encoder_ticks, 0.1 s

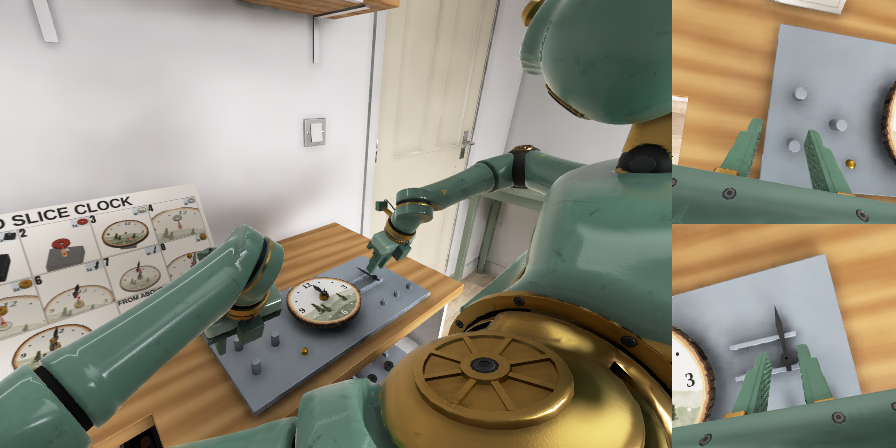R joints 102 46 -106 119 -147 84 58, 525 -188 63, 42 0 -91, -2 -100 -1, 28. L joints 78 54 -73 129 -157 106 33, 485 206 92, 40 -3 -92, -9 -100 0, 45. Torso joints 250. Base. Camera 85 354 483, 68 -61 -41, -66 -75 3
3212,2573,844,3398,380,3001,2703,28,2939,2659,1219,3511,258,3253,2421,45,250,0,0,2048

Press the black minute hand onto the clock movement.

3196,2565,839,3382,371,2989,2700,28,2939,2659,1219,3511,258,3253,2421,45,250,0,0,2048
